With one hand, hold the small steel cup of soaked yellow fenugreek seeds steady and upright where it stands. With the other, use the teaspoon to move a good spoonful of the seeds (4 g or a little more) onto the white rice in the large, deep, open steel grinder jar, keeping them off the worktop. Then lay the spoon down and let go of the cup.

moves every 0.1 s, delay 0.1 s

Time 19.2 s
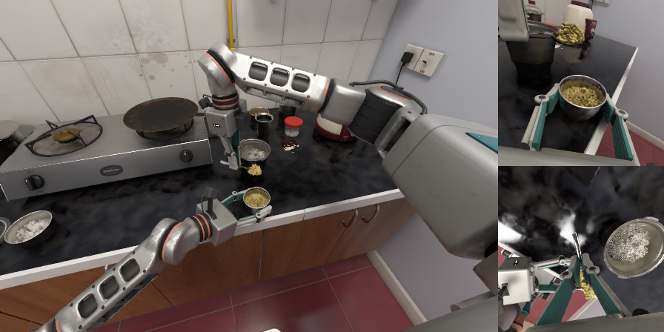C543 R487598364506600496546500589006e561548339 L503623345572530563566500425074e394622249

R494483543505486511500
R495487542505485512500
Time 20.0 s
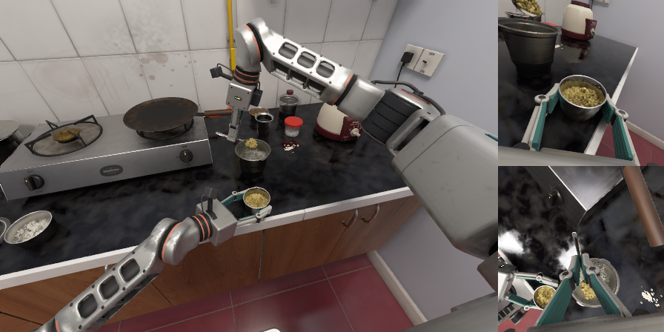C543 R485589386473596506523500597006e569550339 L503623344572530563566500425074e394622249

R509492504506500530500
R510493503506500530500
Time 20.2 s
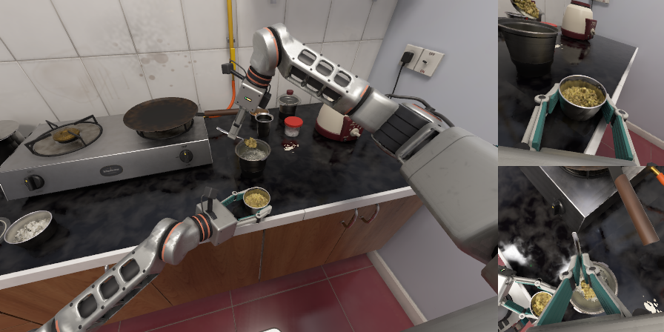C543 R486588386458590510522500598006e577557338 L503623344572530563566500425074e394622249

R512494502506500530500
R513495500507500530500
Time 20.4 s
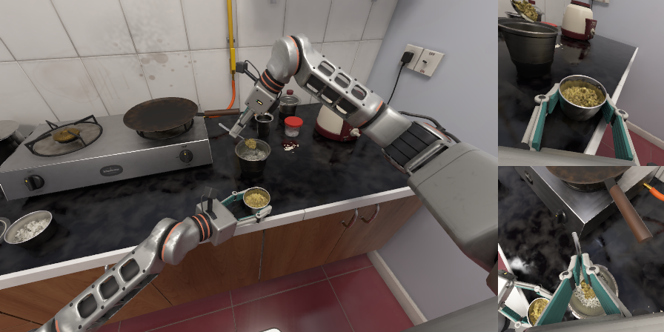C543 R487587387444582513522500598006e585565335 L503623344572530563566500425074e394622249

R514497499507500530500
R515498497506500530500
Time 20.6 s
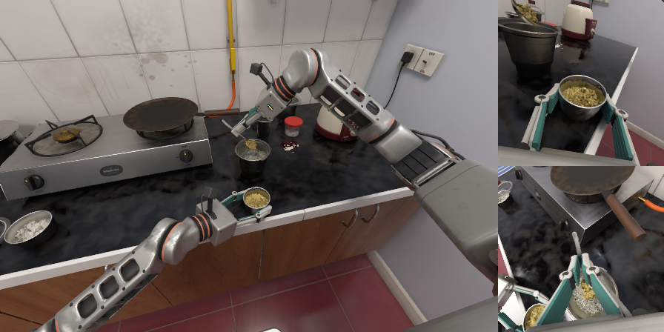C543 R489586387431571516522500598006e592574330 L503623344572530563566500425074e394622249

R516499497506500530500
R517500497506500530500e516558455
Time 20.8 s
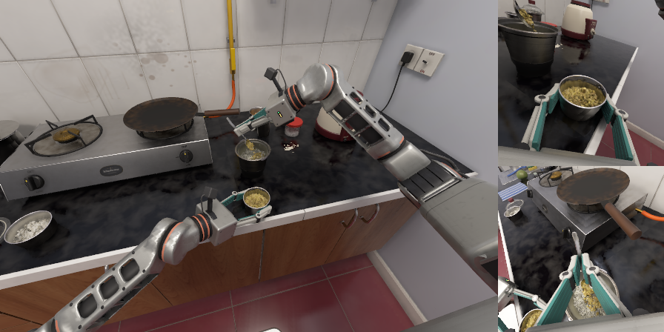C543 R492585386420558518522500598006e597583324 L503623344572530563566500425074e394622249

R518501497507500530500
R518501496507500530500
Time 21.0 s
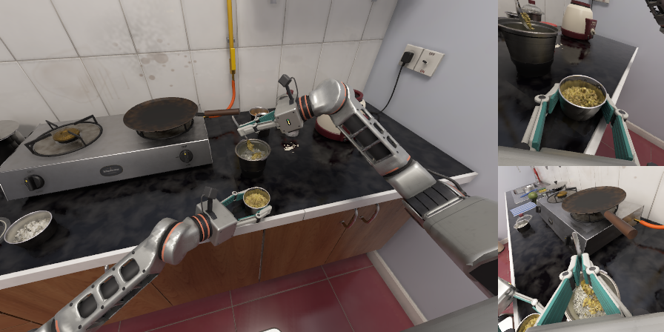C543 R495585386412543520522500598006e601592317 L503622344572530563566500425074e394622249

R518502497506500528500
R517502497505500526500
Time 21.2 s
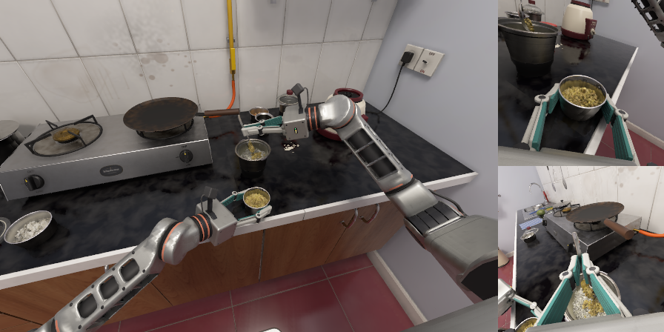C543 R498585385406527521522500598006e602601310 L503622344572531563566500425074e394622249

R514503498504500521500
R510503498503501516500
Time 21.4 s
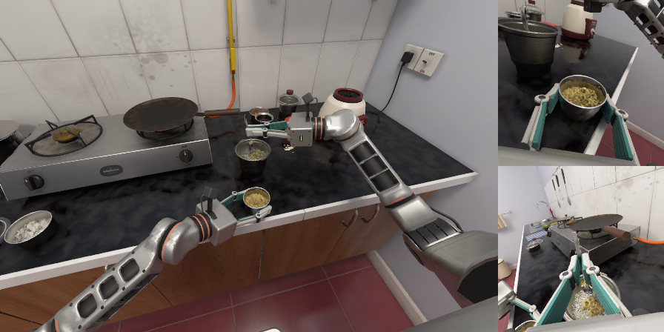C543 R500585385403513521521500598006e601608303 L503622344572531563566500425074e394622249

R506502499502501510500
hold
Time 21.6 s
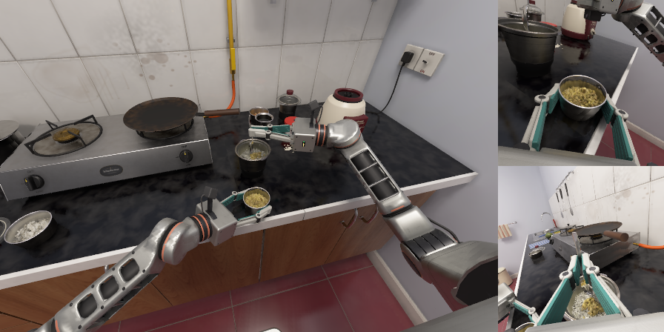C543 R502586384403505522522500598006e599612299 L503622344572531563566500425074e394622249

hold
R499500500500500500500
